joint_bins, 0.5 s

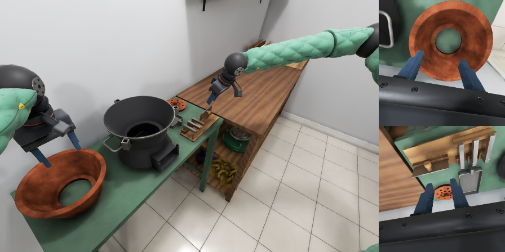R joints 123 48 -123 107 -89 62 -128, 829 -258 165, 37 3 -93, -9 100 0, 32. L joints 107 45 -101 82 -78 92 -139, 899 341 203, 0 -1 -100, -10 100 -1, 68. Torso joints 522. Base. Camera 443 329 595, 50 -57 -66, -72 -69 6

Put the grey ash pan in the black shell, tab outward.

105 94 131 105 101 102 153 74 115 132 124 123 120 115 121 158 128 128 128 128
